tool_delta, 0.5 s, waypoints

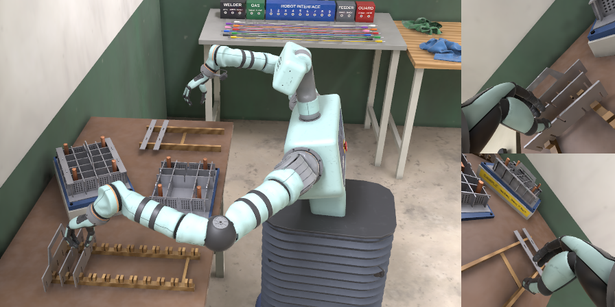R -132 934 1910, 0 100 0, -98 0 -21, 31, tips 13 17 104, 18 61 105, 3 61 105. L -410 1004 1166, -8 100 0, 100 8 -3, 13, tips 12 -26 105, 18 -53 105, 4 -52 105. Base. Camera 1105, 0 52 85, 100 0 0

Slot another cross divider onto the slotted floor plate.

R500500500500500500499t500500500i500500500m500500500 L499504541500500499501t500500500i500500500m500500500 B500500500
